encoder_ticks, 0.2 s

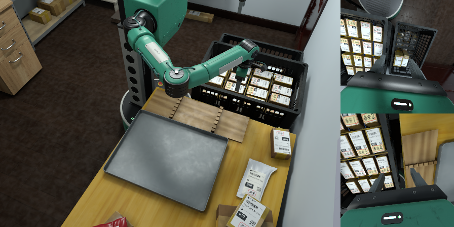R joints 91 34 -89 98 -90 93 -124, 600 -142 934, 1 -3 -100, 12 -99 3, 74. L joints 124 70 -104 128 110 -98 -116, 414 323 1050, -1 1 -100, -11 99 1, 68. Torso joints 567. Base. Camera 770 -1138 1916, -30 53 -79, 87 49 0
3084,2440,1038,3165,1020,3101,643,74,3456,2849,864,3507,3297,938,729,68,567,0,0,2048

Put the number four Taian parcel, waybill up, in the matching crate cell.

3104,2524,1054,3257,1053,3127,652,74,3458,2848,865,3507,3299,936,729,68,565,0,0,2048
